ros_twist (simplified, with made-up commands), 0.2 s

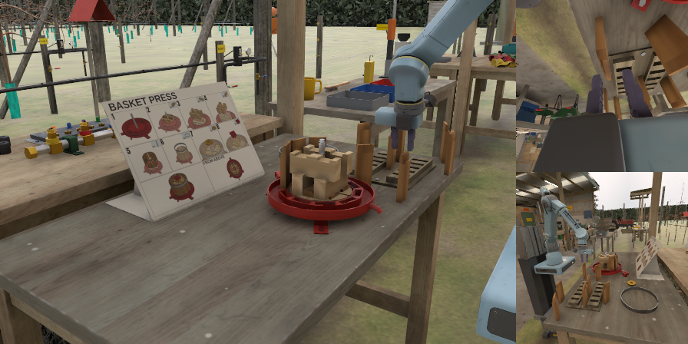R 444 -185 946, 0 -20 -98, 100 1 0, 27. Base. Camera 93 908 1256, 56 -76 -32, -81 -59 -1

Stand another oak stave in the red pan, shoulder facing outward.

twist: {linear: {x: 0.004, y: 0.001, z: -0.081}, angular: {x: -0.02, y: 0.00, z: -0.03}}
gripper: {position: 0.027}
cmd_vel: {linear: {x: 0.000, y: 0.000}, angular: {z: 0.00}}
